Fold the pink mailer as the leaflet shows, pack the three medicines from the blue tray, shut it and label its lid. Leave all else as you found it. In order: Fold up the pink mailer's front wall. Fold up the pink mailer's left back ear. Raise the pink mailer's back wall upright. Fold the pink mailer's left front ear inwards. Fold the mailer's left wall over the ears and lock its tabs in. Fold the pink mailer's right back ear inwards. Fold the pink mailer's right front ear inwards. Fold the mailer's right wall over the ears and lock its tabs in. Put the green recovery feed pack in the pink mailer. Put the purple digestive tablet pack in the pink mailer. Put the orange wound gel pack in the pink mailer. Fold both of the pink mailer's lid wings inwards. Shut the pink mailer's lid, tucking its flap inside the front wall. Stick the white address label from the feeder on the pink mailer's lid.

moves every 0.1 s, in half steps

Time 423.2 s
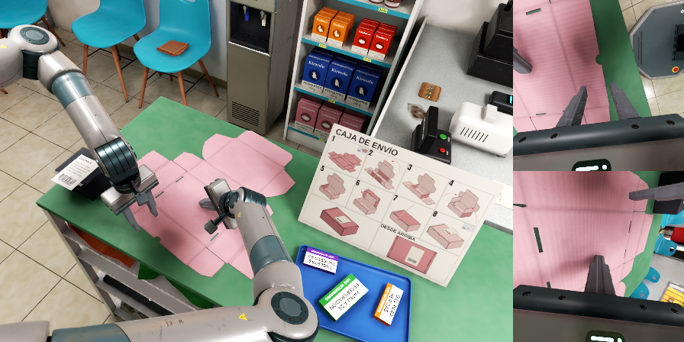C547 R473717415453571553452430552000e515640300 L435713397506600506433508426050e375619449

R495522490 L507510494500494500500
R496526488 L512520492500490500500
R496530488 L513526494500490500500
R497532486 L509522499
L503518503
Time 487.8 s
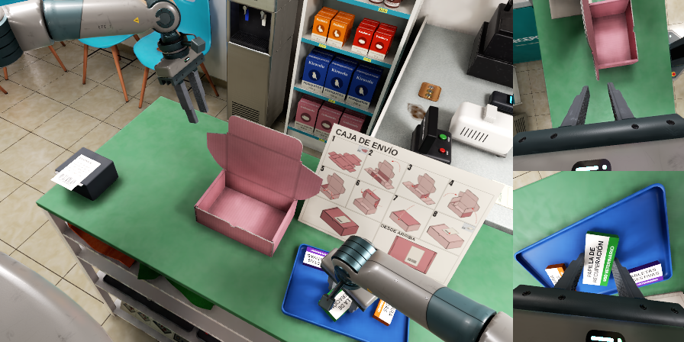C547 R565716345516598513438500579057e597616270 L471657443525596487454500411040e375591418

R476416529500472500500
R456406552500450500500
R436410572500438500500
R425424582500440500500e483458583
R414446589501458498500e473470608
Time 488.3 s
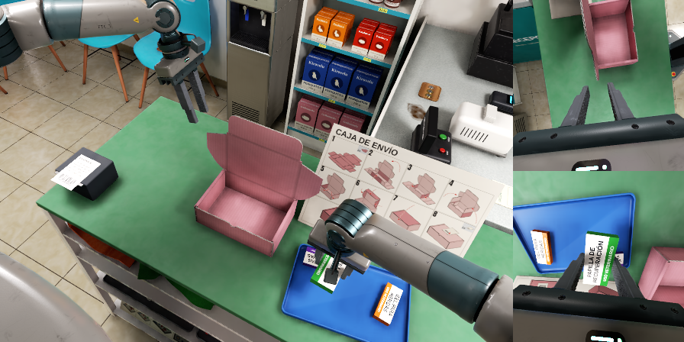C547 R554697358510598518414499551057e596607278 L471657443525596487454500411040e375591418

R404466592e462482627
R395484594
R391490597
R389494598
R389496598
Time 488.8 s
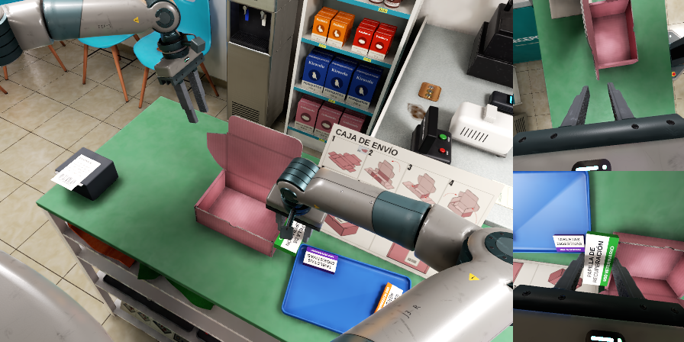C547 R534694378510598519411500546057e585605306 L471657443525596487454500411040e375591418

R389496598e418508623
R390498597e409506619
R392502595
R397510589
R410528572
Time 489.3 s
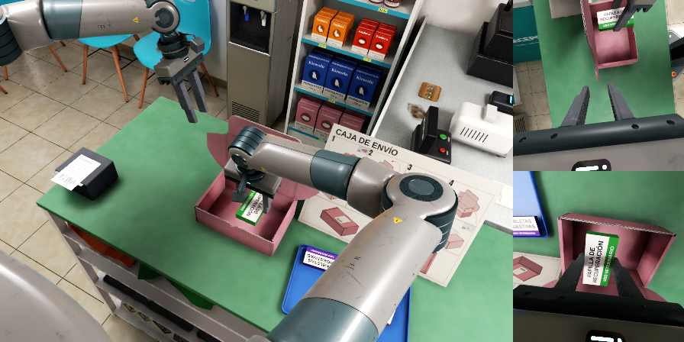C547 R508696401510598518411500546057e565607332 L471657443525596487454500411040e375591418

R423548556
R434564543
R441570537
R451568528
R462564522
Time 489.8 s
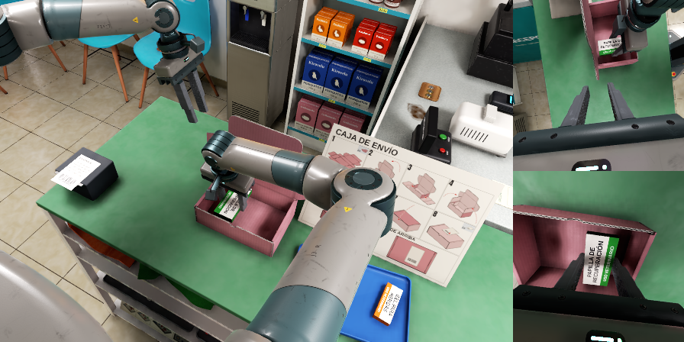C547 R494710410510598519411500546057e550617343 L471657443525596487454500411040e375591418

R473552513
R484542507
R493524502
hold
hold
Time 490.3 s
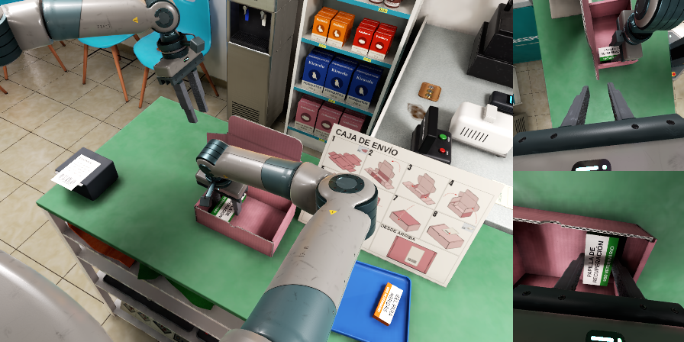C547 R491717412510598519411500546057e545623345 L471657443525596487454500411040e375591418

hold
hold
hold
R501496496
R504496495
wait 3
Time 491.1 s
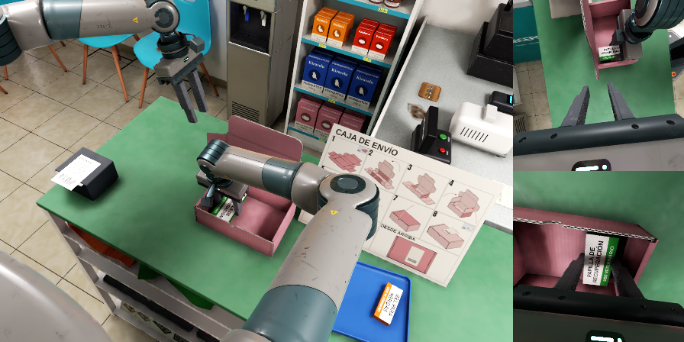C547 R492717412510598519411500546057e545623345 L471657443525596487454500411040e375591418

hold
R499498497499500502510
R499498497499500502505
hold
R501498496
R502482494
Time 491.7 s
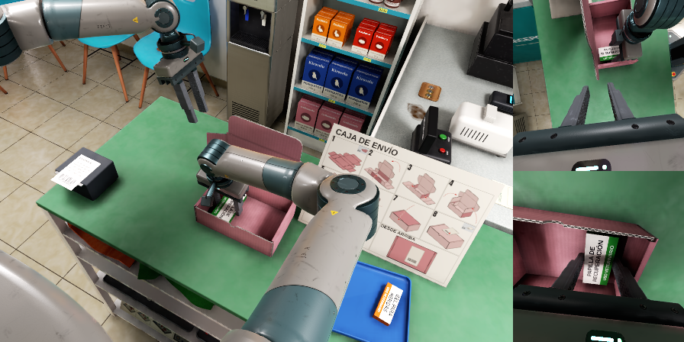C547 R492717412509598519411499546062e545623345 L471657443525596487454500411040e375591418

R505454493
R520422488
R542396475
R565394459
R584410445
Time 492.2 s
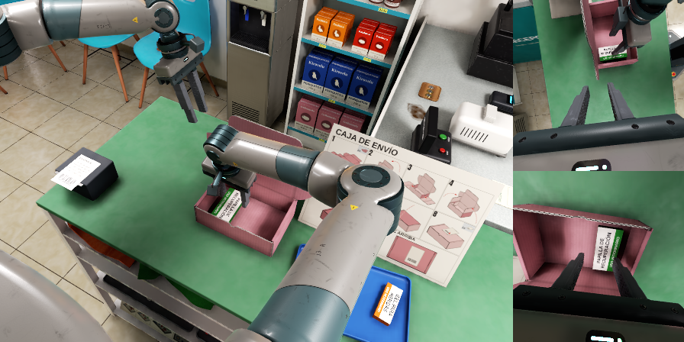C547 R497701409509598519411499546062e554613341 L470657443525596487454500411040e375591418

R596440430
R605468417
R613486409
R614496405
R614496405e586486390
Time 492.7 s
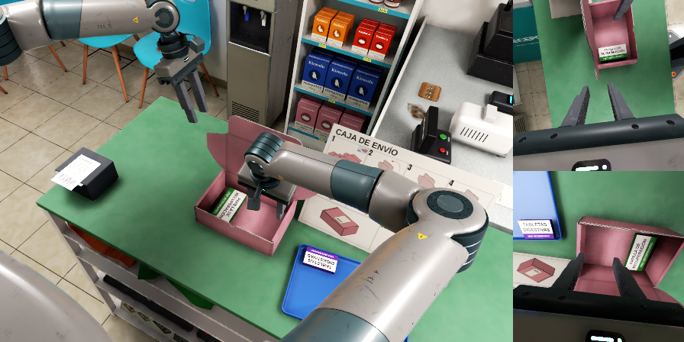C547 R520693392509598519411499546062e575606322 L471657443525596487454500411040e375591418

R614496405
R614496405
R612498406
R598502418498506499500
R577506435499516497500
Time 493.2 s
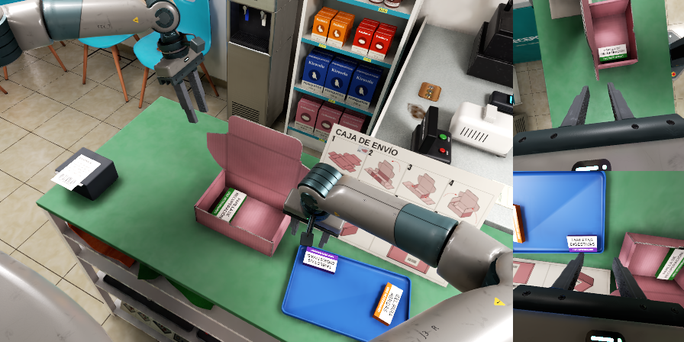C547 R545693372509598519412499547062e591604295 L471657443525596487454500411040e375591418

R553510456499534497500
R532512474498552499500e503506493
R517512485500566500500
R510512491500570500500
R505512493500572500500
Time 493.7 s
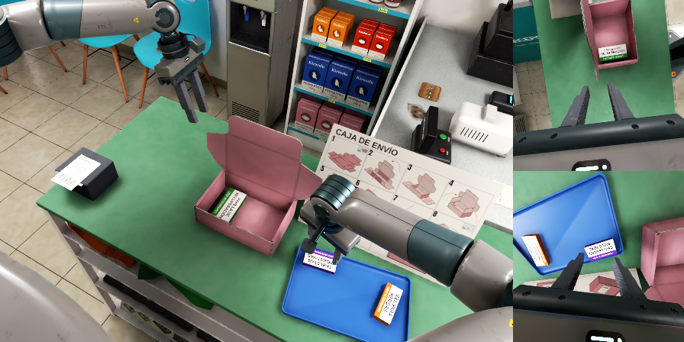C547 R553696366515598514435499576062e592606291 L471657443525596487454500411040e375591418

R504512495500572500500
R501514496500574500500
R499516497500572500500
R499516497500572500500
R497516497500572500500e483518534
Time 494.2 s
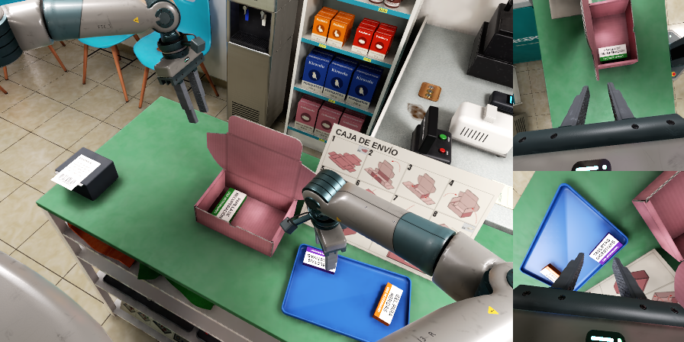C547 R554699365520598504485499599062e589611297 L471657443525596487454500411040e375591418

R497516497500574500500e483518532
R496516499500572500500e485518528
R497514497500560500500e487520523
R499506497500536500500e493510512
hold
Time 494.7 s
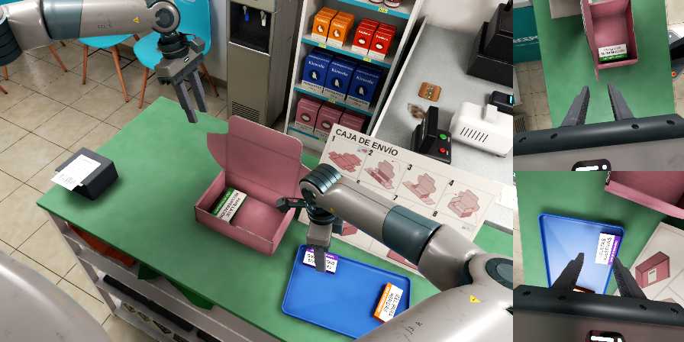C547 R553703365520598494532500595062e587614302 L471657443525596487454500411040e375591418

R499498497
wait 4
R498500499
hold
hold
hold
R498522499
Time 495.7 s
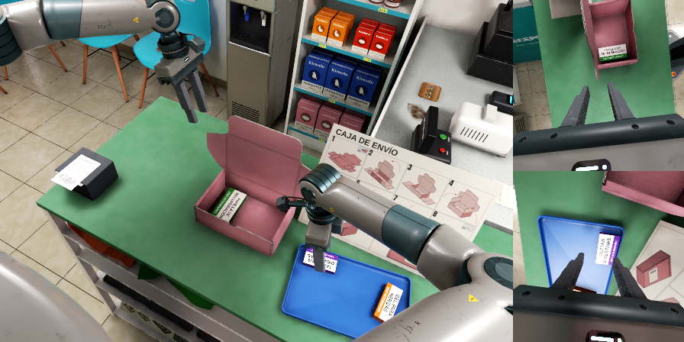C547 R553703365519598493533500594062e587614302 L471657443525596487454500411040e375591418

R499544502500498500500
R499560502
R499558502
R498542499
R497524497
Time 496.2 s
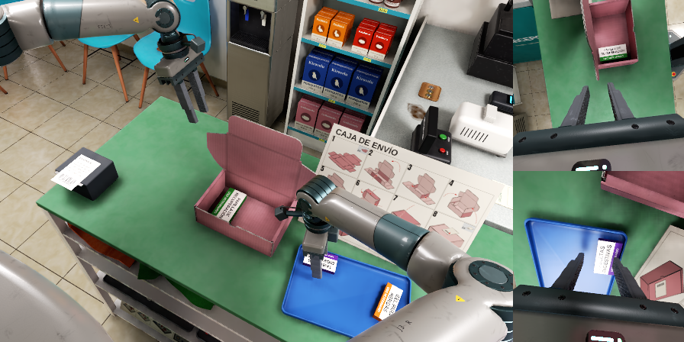C547 R553714366519598493532500595062e585620303 L471657443525596487454500411040e375591418

R495506490
R493506480
R489506468499500502497
R487504461
R490494466
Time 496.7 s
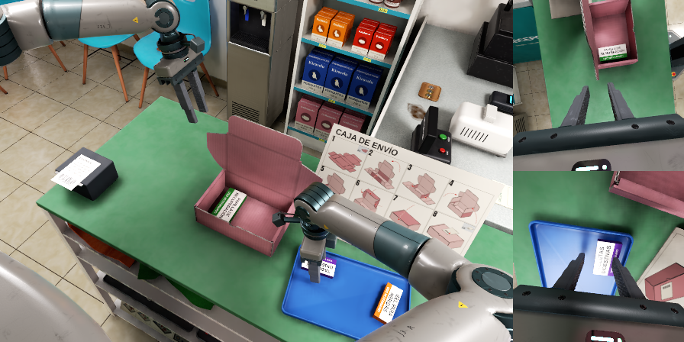C547 R551714362519598495533498595059e586621300 L471657443525596487454500411040e375591418

R495484481
R505480510
R511482532
R510490530
hold
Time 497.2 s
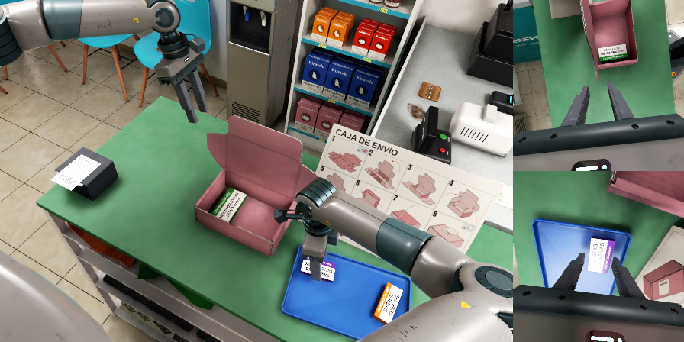C547 R552712364519598494533500595059e586620302 L471657443525596487454500411040e375591418

R501496503
hold
hold
R498498495501504498507
R495498490501510498500
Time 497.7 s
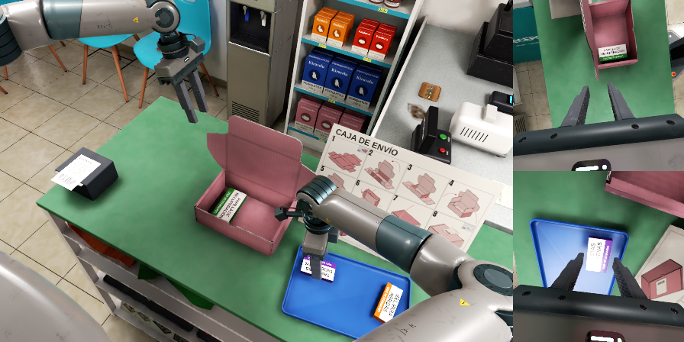C547 R552711365519598494533500594066e586619302 L471657443525596487454500411040e375591418

R495508490
R497518492
R499528497
R499532497
R499524497
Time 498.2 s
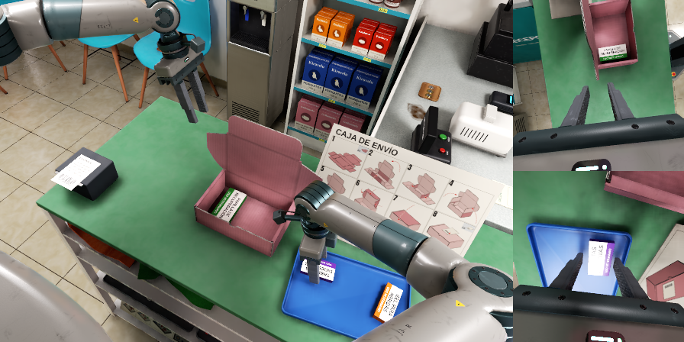C547 R552716364519598493537499593066e585622302 L471657443525596487454500411040e375591418

hold
R498500499
hold
hold
R498498499500500500480
hold
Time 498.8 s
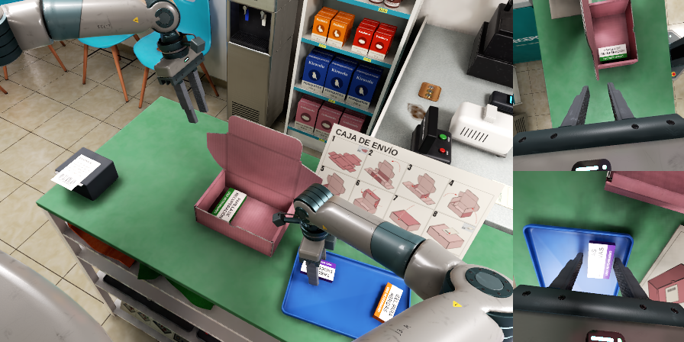C547 R552717364519598493537499593064e585623302 L471657443525596487454500411040e375591418

hold
hold
R499484497500498500500
R501456496500496500496e507470498
R501440498500480500500
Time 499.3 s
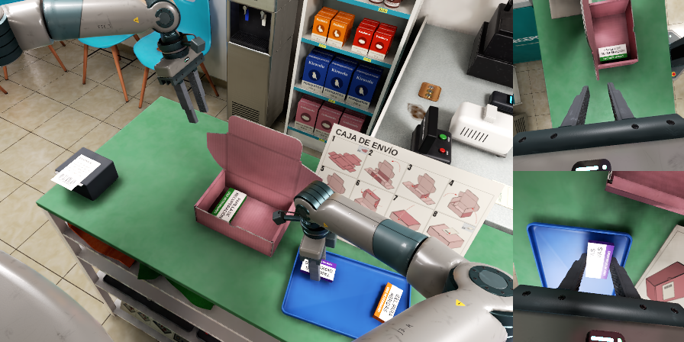C547 R552713364520598494535499594049e585622302 L471657443525596487454500411040e375591418

R501444498500458500500
R501458498500438500500
R501466498500426500500
R501468498500424500500
R501470498500422500500
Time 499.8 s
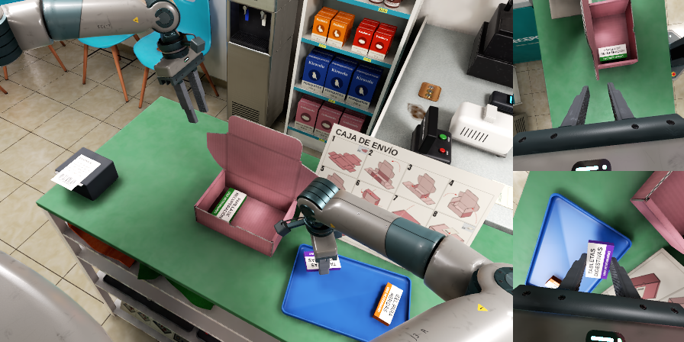C547 R552705364520598503487499599049e589614298 L471657443525596487454500411040e375591418

R500470500500424500500
R498472499500424500500e511472476
R496472500500424500500e512472475
R492474503501422498500e511470476
R489476506501422498500
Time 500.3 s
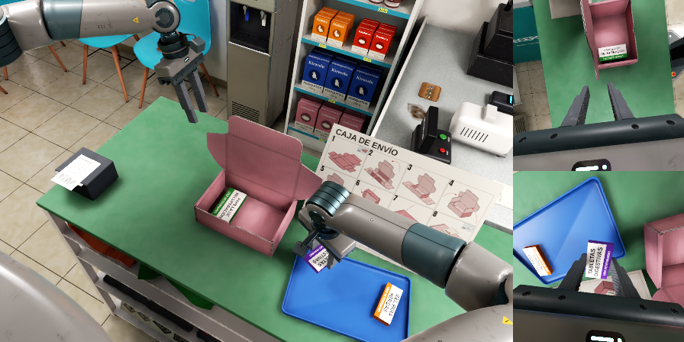C547 R552699364515598514434499575049e592608291 L471657443525596487454500411040e375591418

R486478509501422498500
R473478520500436500500
R452476539500458500500
R426478563500480500500
R404486587
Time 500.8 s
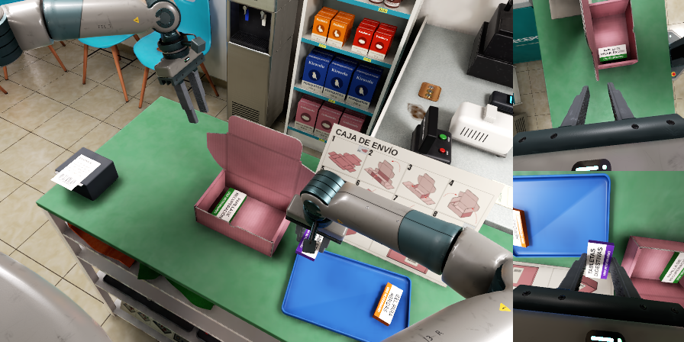C547 R543694373509598519412499547049e590604295 L471657443525596487454500411040e375591418

R388492600500498500500e431502634
R384496605
R391502599
R401514588
R429536567
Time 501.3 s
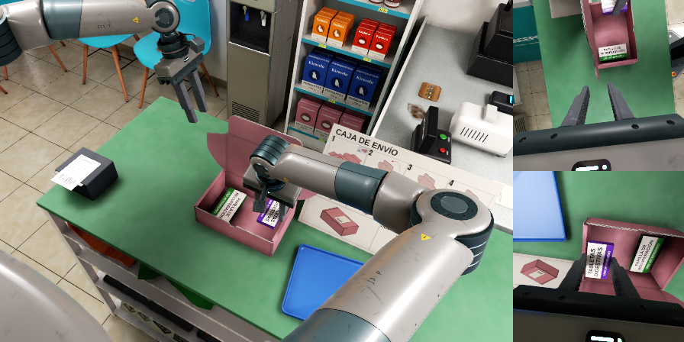C547 R519696394509598518411500547049e574606323 L471657443525596487454500411040e375591418

R463566541
R491584518
R507590503
R512578496
R514562492
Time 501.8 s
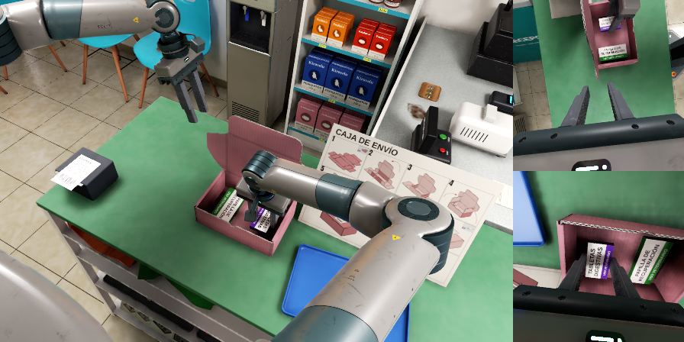C547 R517713398509598519411499547049e567617328 L471657443525596487454500411040e375591418

R509540493
hold
hold
R501500496
hold
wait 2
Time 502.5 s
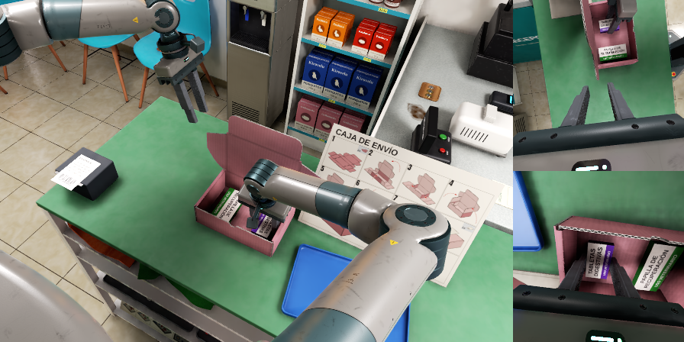C547 R518717398509598519411499547049e568620328 L471657443525596487454500411040e375591418

R501498498500500500510
R499496497500500500505
R499492497
R496468499
R496438500
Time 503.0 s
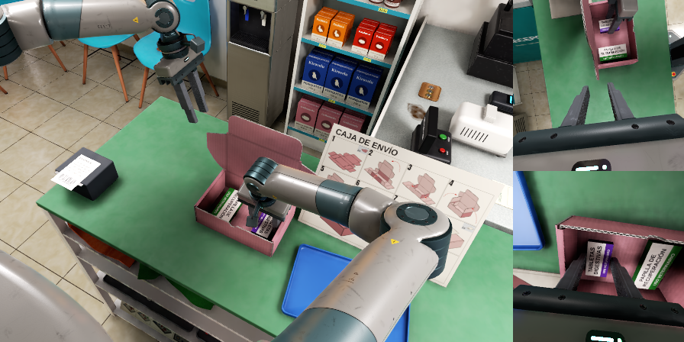C547 R518715398509598519411499546054e568620328 L471657443525596487454500411040e375591418

R493396502
R500374496e511422498
R532394472e532426472
R571432444e557452436
R604470420e576478403
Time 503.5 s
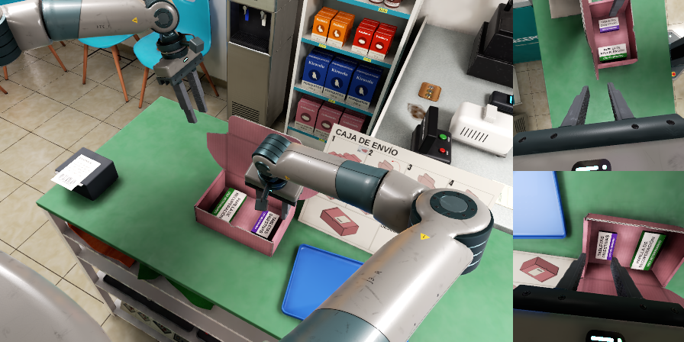C547 R525694393510598519411500546054e574606323 L470658443525596487454500411040e375591418

R620484412e582488384
R627492406e576490377
R626496403e569492372
R623498404
R622502406
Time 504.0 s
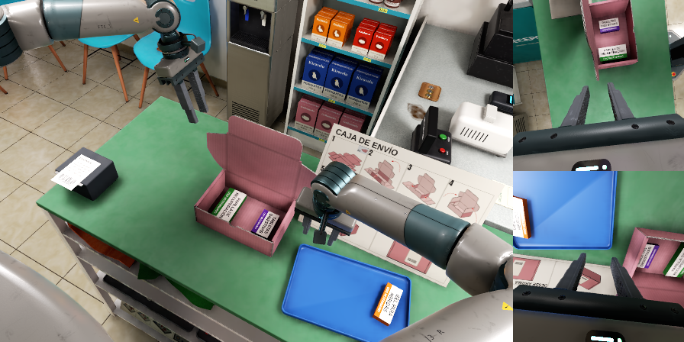C547 R552693373509598519411499546054e591603295 L471657443525596487454500411040e375591418

R622512406498504499500
R621522403498508499500
R619532403500512500500e524512378
R619536403501514498500e516508386
R619536404501514498500
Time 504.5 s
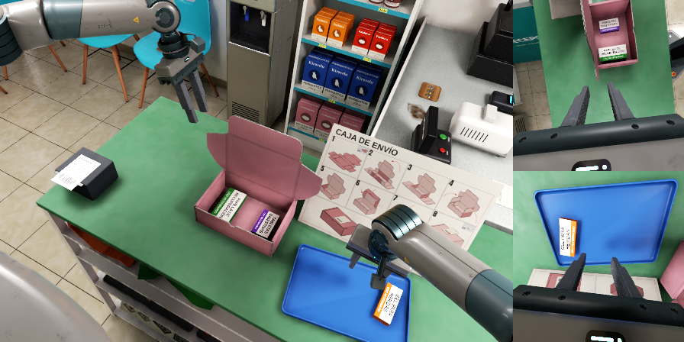C547 R579699352510598519415499552054e598605266 L471657443525596487454500411040e375591418

R610534410501514498500
R577524435
R539512466
R510502491498502499500
hold
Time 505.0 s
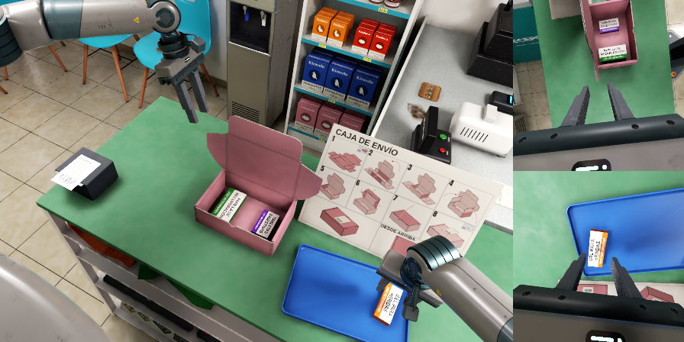C547 R592704342511598518418499557054e598606251 L471657443525596487454500411040e375591418

hold
R501520496500498500500
R507542492
R508558490
R502556494501498498500
